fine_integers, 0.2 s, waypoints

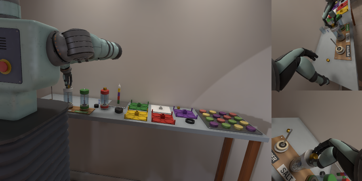R 378 1 1003, 0 1 -100, 99 12 0, 14, tips 12 25 104, 20 52 105, 5 52 105. L 368 258 1047, 0 0 -100, -76 64 0, 68, tips 13 1 104, 20 -80 106, 5 -80 105. Base. Camera -522 -515 1244, 97 9 -24, 11 -99 8
37791,120,100328,-20752,-23498,-90,1430,1196,2542,10437,2048,5217,10549,523,5247,10459,36846,25828,104660,-13240,28476,-21,6816,1286,98,10437,1963,-7999,10556,524,-7956,10504,0,0,0

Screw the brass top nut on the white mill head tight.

37841,84,100383,-23409,-21013,-13,0,1488,3768,10093,1881,4412,10285,505,4855,10352,36866,25865,104643,-13238,28476,-14,6822,1268,97,10433,1958,-7994,10558,521,-7976,10505,0,-7,-1
